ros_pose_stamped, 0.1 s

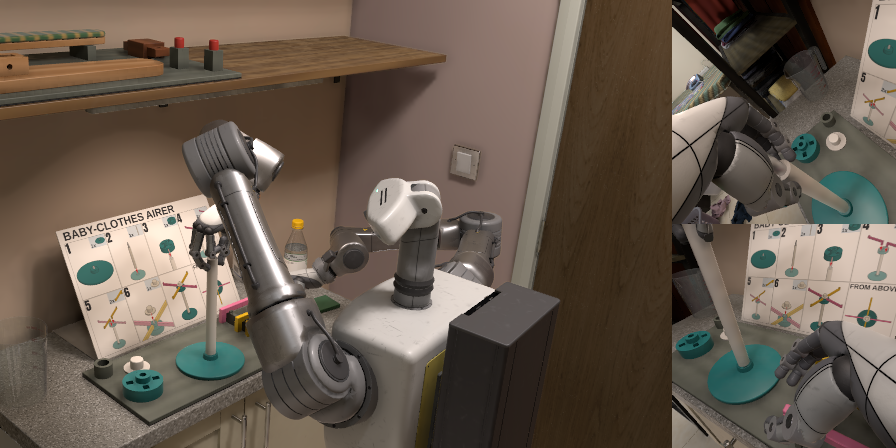R 488 -175 95, -10 64 -76, 99 15 0, 44, tips 14 21 134, 26 81 135, 6 81 135, -11 43 71. L 559 -50 257, 0 0 -100, -21 -98 0, 22, tips 15 -31 134, 26 -70 135, 6 -70 135, -11 -43 71. Base. Camera -482 1005 922, 53 -77 -36, -80 -59 8
right_pose: {position: {x: 0.4885, y: -0.1747, z: 0.0946}, orientation: {x: -0.612, y: -0.712, z: -0.224, w: 0.261}}
right_gripper: {position: 0.0439}
right_thumb: {thumb_x: 0.0137, thumb_y: 0.0208, thumb_z: 0.1338}
right_index: {index_x: 0.0255, index_y: 0.0807, index_z: 0.1355}
right_middle: {middle_x: 0.0064, middle_y: 0.0812, middle_z: 0.1350}
right_ring: {ring_x: -0.0107, ring_y: 0.0433, ring_z: 0.0715}
left_pose: {position: {x: 0.5585, y: -0.0498, z: 0.2569}, orientation: {x: -0.994, y: 0.107, z: 0.000, w: 0.000}}
left_gripper: {position: 0.0219}
left_thumb: {thumb_x: 0.0154, thumb_y: -0.0314, thumb_z: 0.1340}
left_index: {index_x: 0.0257, index_y: -0.0696, index_z: 0.1352}
left_middle: {middle_x: 0.0065, middle_y: -0.0695, middle_z: 0.1350}
left_ring: {ring_x: -0.0106, ring_y: -0.0432, ring_z: 0.0713}
base: {forward: 0.0000, left: 0.0000, turn_left: 0.000}

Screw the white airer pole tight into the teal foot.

right_pose: {position: {x: 0.4884, y: -0.1746, z: 0.0946}, orientation: {x: -0.612, y: -0.712, z: -0.224, w: 0.260}}
right_gripper: {position: 0.0440}
right_thumb: {thumb_x: 0.0135, thumb_y: 0.0208, thumb_z: 0.1338}
right_middle: {middle_x: 0.0064, middle_y: 0.0817, middle_z: 0.1354}
right_ring: {ring_x: -0.0107, ring_y: 0.0434, ring_z: 0.0717}
left_pose: {position: {x: 0.5584, y: -0.0497, z: 0.2571}, orientation: {x: -0.994, y: 0.107, z: 0.000, w: 0.000}}
left_gripper: {position: 0.0159}
left_thumb: {thumb_x: 0.0162, thumb_y: -0.0335, thumb_z: 0.1340}
left_index: {index_x: 0.0257, index_y: -0.0657, index_z: 0.1352}
left_middle: {middle_x: 0.0065, middle_y: -0.0655, middle_z: 0.1350}
left_ring: {ring_x: -0.0106, ring_y: -0.0432, ring_z: 0.0714}
base: {forward: 0.0000, left: -0.0001, turn_left: 0.000}
